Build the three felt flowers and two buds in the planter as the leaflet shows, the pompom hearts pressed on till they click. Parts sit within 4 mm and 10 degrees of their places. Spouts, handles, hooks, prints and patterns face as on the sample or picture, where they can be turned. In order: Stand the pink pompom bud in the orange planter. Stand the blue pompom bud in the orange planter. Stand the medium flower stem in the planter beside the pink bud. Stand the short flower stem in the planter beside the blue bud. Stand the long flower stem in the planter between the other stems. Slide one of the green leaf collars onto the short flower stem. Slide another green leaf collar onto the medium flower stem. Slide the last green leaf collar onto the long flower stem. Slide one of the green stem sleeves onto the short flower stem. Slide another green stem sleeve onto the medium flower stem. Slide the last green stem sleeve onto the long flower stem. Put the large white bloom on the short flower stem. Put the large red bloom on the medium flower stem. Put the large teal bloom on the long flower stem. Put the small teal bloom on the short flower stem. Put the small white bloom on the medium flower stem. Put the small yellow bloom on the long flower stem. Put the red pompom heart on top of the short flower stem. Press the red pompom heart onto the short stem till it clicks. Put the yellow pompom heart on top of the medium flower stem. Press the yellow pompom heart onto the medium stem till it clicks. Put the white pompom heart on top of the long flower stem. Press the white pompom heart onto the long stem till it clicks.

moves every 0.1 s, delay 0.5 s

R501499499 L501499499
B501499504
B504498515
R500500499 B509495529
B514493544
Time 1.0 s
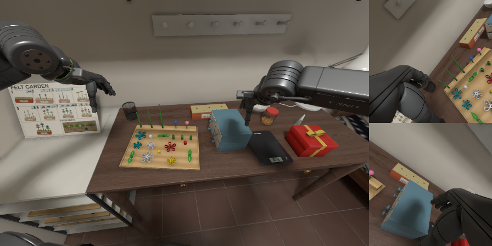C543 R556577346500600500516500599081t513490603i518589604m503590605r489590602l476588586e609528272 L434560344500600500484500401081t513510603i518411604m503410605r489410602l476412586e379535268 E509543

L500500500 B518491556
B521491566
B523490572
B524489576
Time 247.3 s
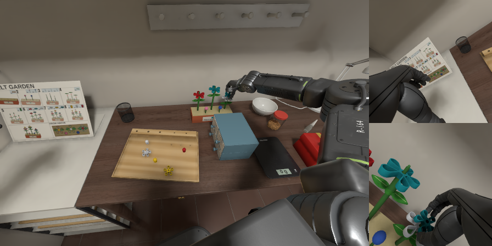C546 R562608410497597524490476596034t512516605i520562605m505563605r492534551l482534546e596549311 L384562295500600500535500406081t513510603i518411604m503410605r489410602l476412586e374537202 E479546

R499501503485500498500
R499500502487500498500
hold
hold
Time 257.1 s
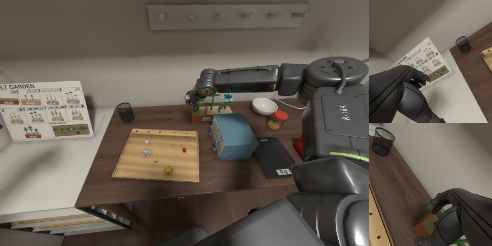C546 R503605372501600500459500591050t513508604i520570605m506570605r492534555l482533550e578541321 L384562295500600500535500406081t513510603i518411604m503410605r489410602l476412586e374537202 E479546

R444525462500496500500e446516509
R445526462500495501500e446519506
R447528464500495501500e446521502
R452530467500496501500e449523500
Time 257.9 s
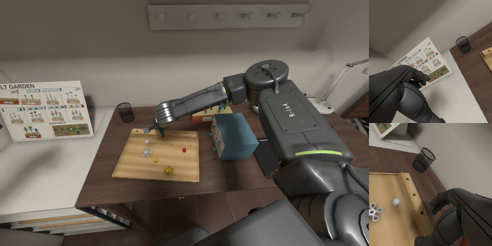C546 R466621348501600500451500587050t513508604i520570605m506570605r492534555l482533550e546549329 L384562295500600500535500406081t513510603i518411604m503410605r489410602l476412586e374537202 E479546

R498514496
hold
R501502499500499500500
R501500500
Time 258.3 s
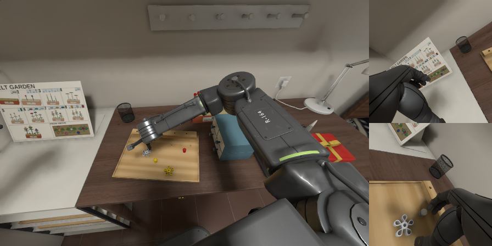C546 R453632340500600500448500586050t513508604i520570605m506570605r492534555l482533550e534557328 L384563295500600500535500406081t513510603i518411604m503410605r489410602l476412586e374537202 E479546

hold
hold
R501507500
R501515501
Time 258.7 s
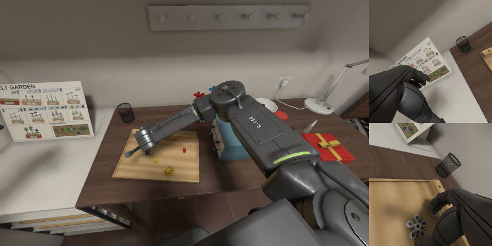C546 R452637339500600500448500585050t513508604i520570605m506570605r492534555l482533550e532560328 L384563295500600500535500406081t513510603i518411604m503410605r489410602l476412586e374537202 E479546

R501520500
R501519500
R501516499
R502512499
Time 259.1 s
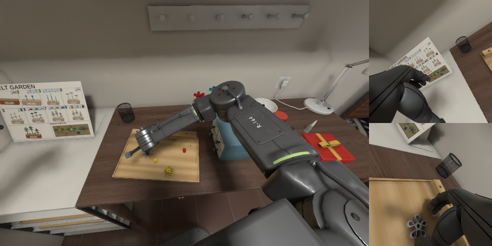C546 R452638339500600500447500585050t513508604i520570605m506570605r492534555l482533550e532561328 L384563295500600500535500406081t513510603i518411604m503410605r489410602l476412586e374537202 E479546

hold
hold
R501500500
hold
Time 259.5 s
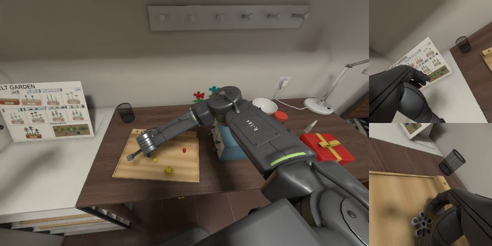C546 R451644339500600500447500585050t513508604i520570605m506570605r492534555l482533550e531565327 L384563295500600500535500406081t513510603i518411604m503410605r489410602l476412586e374537202 E479546

hold
hold
hold
hold
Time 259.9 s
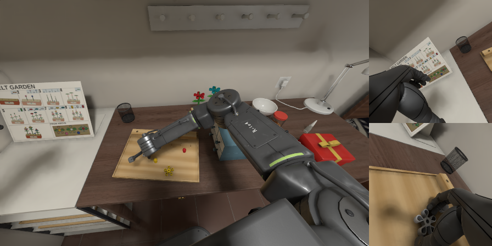C546 R452646339500600500447500585050t513508604i520570605m506570605r492534555l482533550e531566327 L384563295500600500535500406081t513510603i518411604m503410605r489410602l476412586e374537202 E479546

R502500500
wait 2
Rt500506500i500494500m500495500
hold
Rm500495500
Rt500501500i500495500m500495500
Rt500503500i499499500m500499500
Rt500505500r500500498l500501498
Rt500507499i500499500m500499499l501500498
Rr500500498l501500498
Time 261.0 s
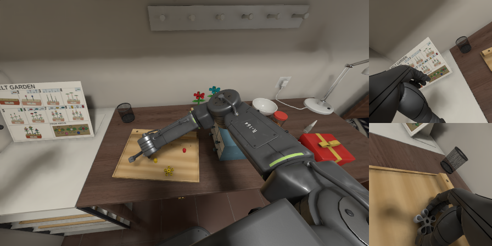C546 R452646339500600500447500585041t513512604i520566605m506566605r492534555l482533550e531566327 L384563295500600500535500406081t513510603i518411604m503410605r489410602l476412586e374537202 E479546

Rt500504500i500497500m499497500r500500498l500500498
Rr500500498
hold
Rl500501499
R501498500
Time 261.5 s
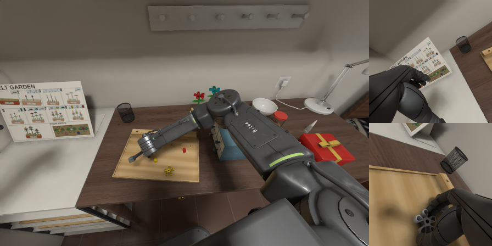C546 R452646339500600500447500585039t512514604i520565605m506566605r492534554l482533548e531566327 L384563295500600500535500406081t513510603i518411604m503410605r489410602l476412586e374537202 E479546

R502492500
R503484501501501501500t501505499i500497500m500497499
R510475508
R519468517501502501500
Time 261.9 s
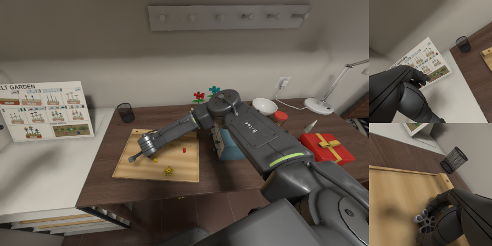C546 R452646339500600500447500585038t512513605i520564605m505564605r492534552l482534546e531566327 L384563295500600500535500406081t513510603i518411604m503410605r489410602l476412586e374537202 E479546

R530464527502505501500
R538463535504509502500
R543463540505510502500e541478504
R546465543505510502500e542478501 Le501501501
R546466543504509502500e542478498
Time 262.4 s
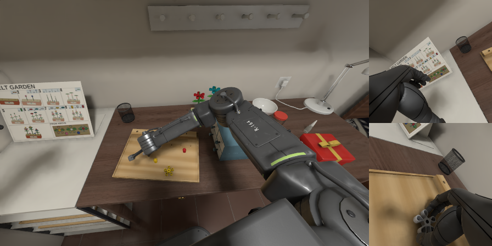C546 R453641341500600501448499585037t513514604i520564605m505564605r492534552l482534546e535563328 L384563295500600500535500406081t513510603i518411604m503410605r489410602l476412586e374537202 E479546

R547467543504509502500t499504500r500501499e540481496
R547467544504509502500
R547468544504509501500
R547468544505508501500
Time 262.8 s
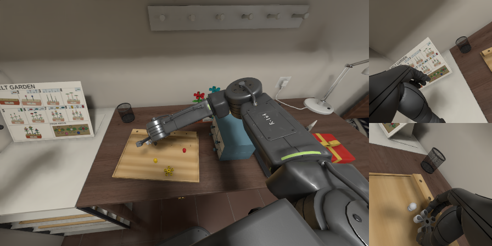C546 R467628354498600506457494590037t513514604i520563605m505564605r492534552l482534546e548556329 L384563295500600500535500406081t513510603i518411604m503410605r489410602l476412586e374538202 E479546

R547469544505508501500e531488491
R547469545505508501500e527489491
R547469545504508501500e524490491
R548470545504509501500e522492491
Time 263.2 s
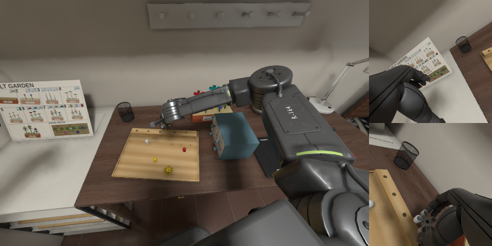C546 R480614367496599509465490593036t512515604i520563605m505563605r492535551l482534546e562545329 L385558296500600500535500406081t513510603i518411604m503410605r489410602l476412586e376533202 E479546

R548470544505509501500t501505500i500497500e518492492
R547472543506510501500
R545473542506511501500
R540478538505509501500
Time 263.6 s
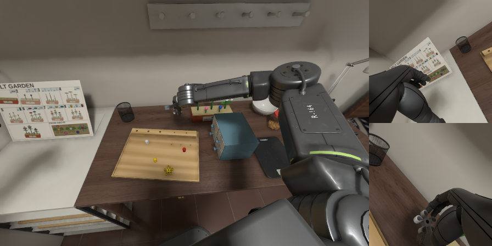C546 R495604382496599515473485595036t512515604i520563605m505563605r492535551l482534546e572541326 L385558296500600500535500406081t513510603i518411604m503410605r489410602l476412586e376533202 E479546

R534484532
R525494522502503500500
R517501514502502500500
R509503507
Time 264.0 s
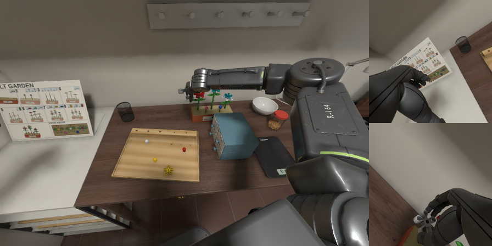C546 R510595396497598520483480596035t512515605i520563606m505563605r492535551l482534546e578539323 L385558296500600500535500406081t513510603i518411604m503410605r489410602l476412586e376533202 E479546

R504502503501501500500
hold
hold
hold
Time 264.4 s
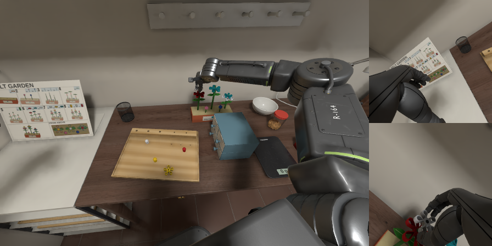C546 R520590407497597523490477597035t512516605i520563606m505563605r492535551l482534546e579540322 L385558296500600500535500406081t513510603i518411604m503410605r489410602l476412586e375533202 E479546

hold
hold
R500499498
hold
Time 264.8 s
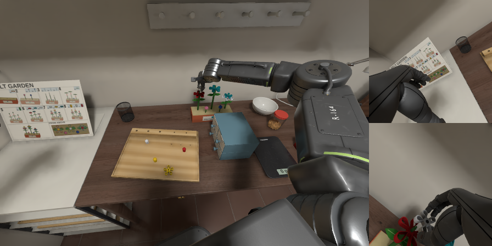C546 R522591408498597524491476597035t512516605i520563606m505563605r492535551l482534546e579540322 L385558296500600500535500406081t513510603i518411604m503410605r489410602l476412586e375533202 E479546

hold
Rt500503499m501498500
Rr500499501
hold
Rt500504499
R500502499500499500500t501505499i499497499m500498500
R499506498500498500500r500501499
R498509498t501505500
R498509498m499497500e497500501
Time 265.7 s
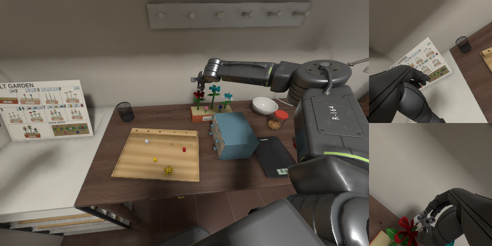C546 R522591408498597524491476597034t512516604i520562606m506563605r492535551l482534546e579540322 L385558296500600500535500406081t513510603i518411604m503410605r489410602l476412586e375533202 E479546

R499507498
R500505499
R501504498
R501504498
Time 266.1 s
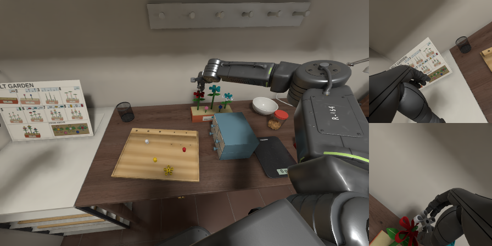C546 R521592408498597524490476596034t512516604i520562605m506563605r492535551l482534546e579541323 L385558296500600500535500406081t513510603i518411604m503410605r489410602l476412586e376533202 E479546

R501503498
R501502498t500504499i500498500m500499499
R501501498r500499501
R501501498l501499501
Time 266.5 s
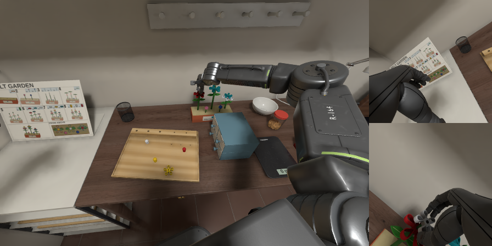C546 R521595407497597524489476596034t512516605i519562605m505562606r492535551l482534546e579541323 L385558296500600500535500406081t513510603i518411604m503410605r489410602l476412586e376533202 E479546

R500501499m500498500
R500500501t500504500
R500500502499500500500
R500500502496500499500r500501499l500501499
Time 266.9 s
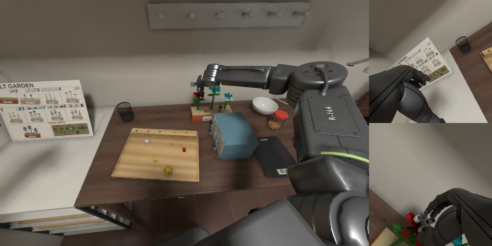C546 R521596407497597524489476596034t512516604i520562605m505562606r492535551l482534546e579541323 L385558296500600500535500406081t513510603i518411604m503410605r489410602l476412586e375533202 E479546

R500501502492500498500
R500501503486500497500
R499502503486500497500
R499501501490500498500t500503500r500500501l500499501
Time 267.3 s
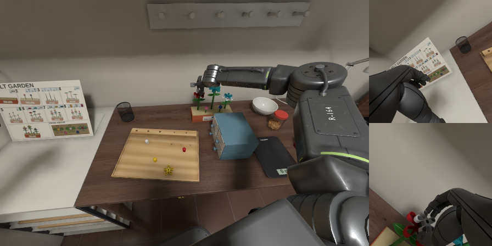C546 R521596407497597524489476596034t512516604i520562605m505562606r492534552l482533547e578541323 L385558296500600500535500406081t513510603i518411604m503410605r489410602l476412586e375533202 E479546

hold
Rt500502500
Ri500499500m500499500r500499501l500500501
hold
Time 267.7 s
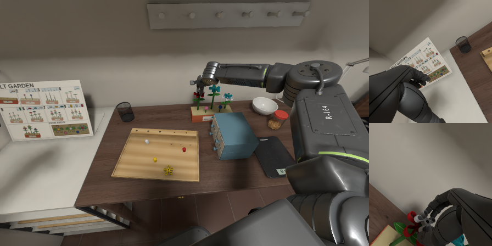C546 R521597408500599514489486598033t512516605i520562605m505562606r492535551l482534546e574541325 L385558296500600500535500407081t513510603i518411604m503410605r489410602l476412586e375533203 E479546

R501500500499500500500t501502500r500499501l500500501
R501501500498500500500r499500501
R501501499496500501500t501501500l500500501
R501502499494500501500r500500501
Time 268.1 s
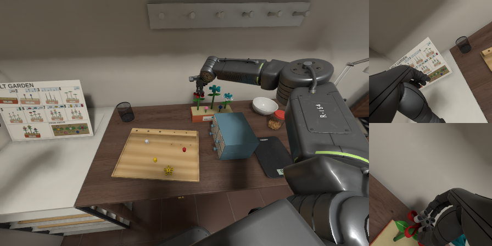C546 R521597408501600508488492599034t512516605i520562605m505562606r492535552l482533547e573540325 L385558296500600500535500406081t513510603i518411604m503410605r489410602l476412586e376533202 E479546

R501503499494500501500r500500501
R501503499495500500500t500502499l501500501
R500502499
hold
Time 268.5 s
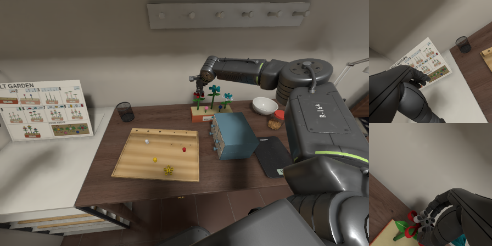C546 R521597408501600507488493599034t512515605i520562605m505562606r492534553l482533548e572541325 L385558296500600500535500406081t513510603i518411604m503410605r489410602l476412586e376533202 E479546

Rt500505500m500498499
Rt500506500i500498500r500500499l500500499
Rr500500498l500500498
hold
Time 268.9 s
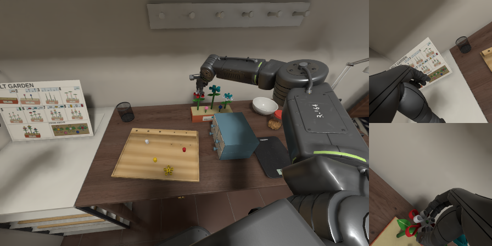C546 R521598408500600500489500599035t513515605i520562605m505562606r492534554l482533549e570541326 L385558296500600500535500406081t513510603i518411604m503410605r489410602l476412586e376533202 E479546

Rt500504499r500501498
Rt500502500i500499500m500499500r500501500
Rt500499500i500501500m500500501r500500501l500500501
Rm500501500
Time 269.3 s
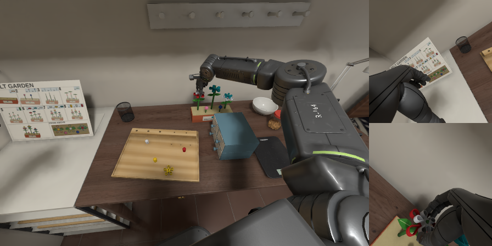C546 R521598408500600500488500599034t512516605i520562606m505562606r492534554l482533549e570541326 L385558296500600500535500406081t513510603i518411604m503410605r489410602l476412586e376533202 E479546

Rt500498500i500502500m500502500
Rt500498500i500503500m500503499
Rt500497500i500503500m500503500
Rt500494500i500507500m500506500r500500501l500500501
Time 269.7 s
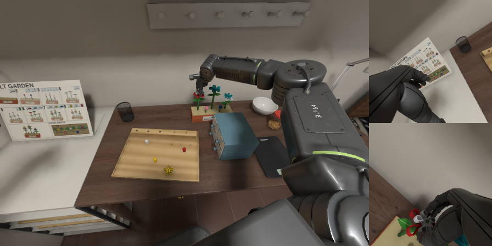C546 R521598408500600500489500599035t512515605i520562606m505563606r492534553l482533547e570541326 L385558296500600500535500406081t513510603i518411604m503410605r489410602l476412586e376533202 E479546

Rm500505500
Rr500500502
hold
Rl501500501
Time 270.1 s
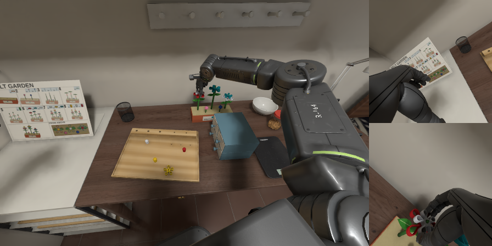C546 R521598408500600500489500599040t512513605i520565606m505566605r492534553l482533548e570541326 L385558296500600500535500406081t513510603i518411604m503410605r489410602l476412586e376533202 E479546

hold
hold
R501490499
R500482497500499500500
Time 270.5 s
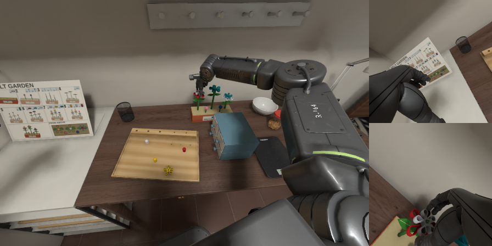C546 R521598408500600500489500599051t512508605i520571606m505571606r492534555l482533550e570541326 L385558296500600500535500406081t513510603i518411604m503410605r489410602l476412586e376533202 E479546

R496478487500496500500
R492482476500492500500e514488493
R489490470500486500500e518492492
R489498470500480500500e519498492
R489504471500477500500e518503493
R488508470500476500500e516505494
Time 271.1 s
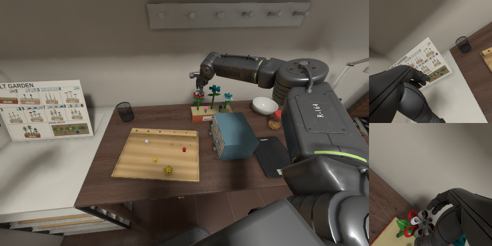C546 R520594407500600500487500599051t512508605i520571606m505571606r492534555l482533550e571540325 L385558296500600500535500406081t513510603i518411604m503410605r489410602l476412586e376533202 E479546

R487511467499476501500e516504493
R486513463499476501500e515507494
R485515459499476500500e514507494
R483517456500476500500e512507495
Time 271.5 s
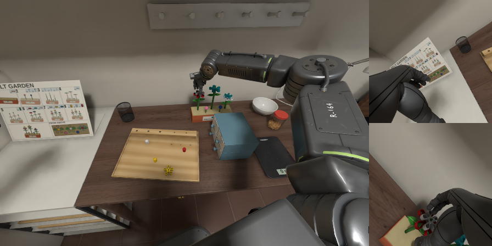C546 R517593398501600501469500595051t512508605i520571606m505571606r492534555l482533550e577538323 L385558296500600500535500406081t513510603i518411604m503410605r489410602l476412586e376533202 E479546

R482518455500476500500
R482518455499476500500
R482518455499476501500
R483518455499476501500
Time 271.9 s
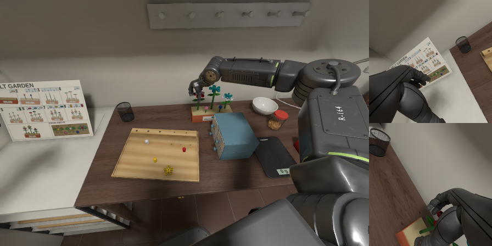C546 R512597387500600500445500584051t512508605i520571606m505571606r492534555l482533550e583540321 L385558296500600500535500406081t513510603i518411604m503410605r489410602l476412586e375533202 E479546

R483518455499476501500
R483519455500476500500
R483519456500476500500
R482519456500476500500
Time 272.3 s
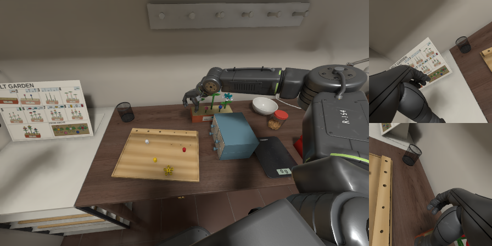C546 R505603371500600501423500564051t512508605i520571606m505571606r492534555l482533550e586542319 L385558296500600500535500406081t513510603i518411604m503410605r489410602l476412586e375533202 E479546

R483519456499476500500
R483519456499476500500e490507506
R483519456499476500500e490507506
R483519456500476500500e488507507
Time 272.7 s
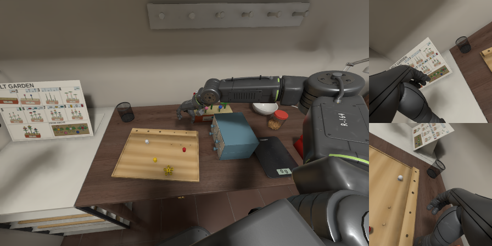C546 R500609359500600501410500544051t512508605i520571606m505571606r492534555l482533550e587545319 L385558296500600500535500406081t513510603i518411604m503410605r489410602l476412586e375533202 E479546

R483520457500476500500e485510508
R484518459500476501500e484510508
R486517463499476500500
R488515467499476500500
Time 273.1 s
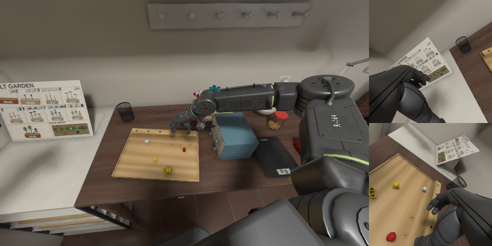C546 R495615345500600500402500518051t512508605i520571606m505571606r492534555l482533550e585548321 L385558296500600500535500406081t513510603i518411604m503410605r489410602l476412586e375533203 E479546

R489514472499476500500
R490513474500477501500
R489516473500483501500
R489519471500489500500
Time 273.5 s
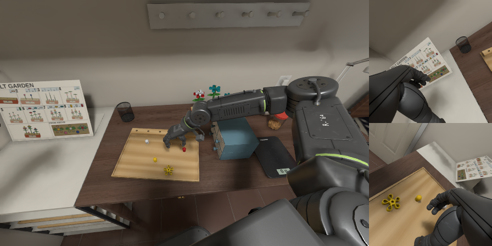C546 R489621332500600501400500492051t512508605i520571606m505571606r492534555l482533550e580550323 L385558296500600500535500406081t513510603i518411604m503410605r489410602l476412586e376533203 E479546

R491520476500494500500
R495518483500496500500
R498511491
hold
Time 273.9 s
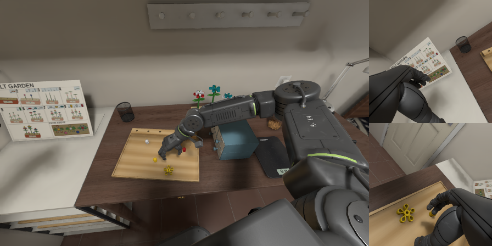C546 R486626323500600500406500467051t512508605i520571606m505571606r492534555l482533550e575555325 L385558296500600500535500407081t513510603i518411604m503410605r489410602l476412586e376533203 E479546

hold
hold
hold
R500508499
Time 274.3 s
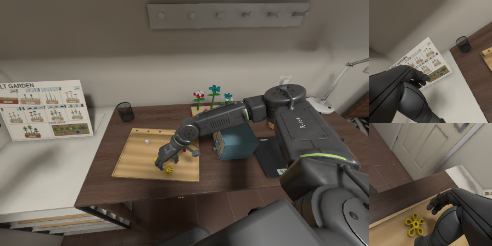C546 R483632317500600500408500461051t512508605i520571606m505571606r492534555l482533550e571558326 L385558296500600500535500406081t513510603i518411604m503410605r489410602l476412586e376533203 E479546

R499515499e492505502
R499520499
R500520499
R501516499
R501512499
